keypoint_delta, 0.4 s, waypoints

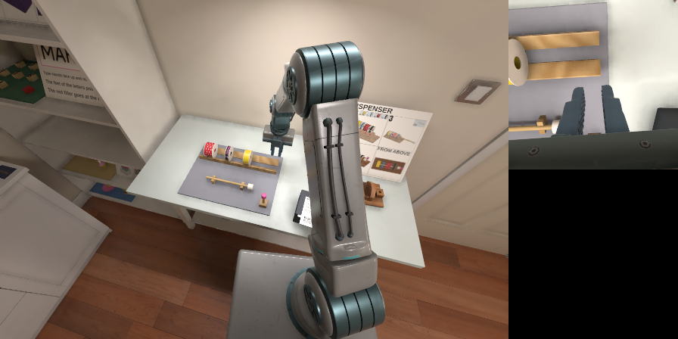R 90 632 561, 0 100 0, 97 0 -23, 18. Base. Camera 1567, 0 80 60, 100 0 0

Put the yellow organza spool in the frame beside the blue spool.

R380509543501500501501500500 B500500500
